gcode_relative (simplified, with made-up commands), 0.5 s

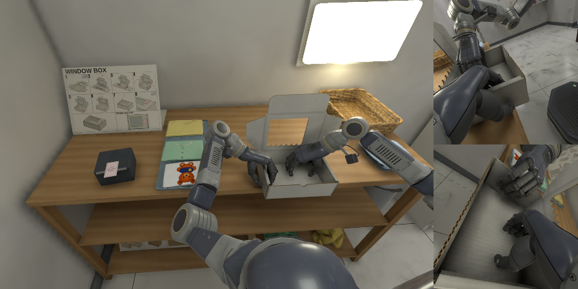R 525 -35 797, 1 0 -100, 20 98 0, 53, tips 15 15 124, 21 83 125, 4 83 125, -13 85 122, -28 87 109. L 478 115 816, -38 -24 -89, 2 96 -27, 18, tips 15 -31 124, 21 -63 125, 4 -63 125, -12 -65 121, -27 -67 109. Base. Camera 11 299 1400, 76 -3 -65, -6 -100 -2

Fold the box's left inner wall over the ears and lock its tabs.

T1 G91 G1 X0.0 Y0.0 Z0.0 A0.0 B0.0 C0.0 S58.5
T2 G91 G1 X-11.0 Y-0.4 Z2.4 A6.6 B9.0 C-1.6 S20.4
T2 M100 (thumb) -0.4 1.2 0.7
T2 M100 (index) 0.2 -0.9 -0.1
T2 M100 (middle) 0.0 -1.0 -0.5
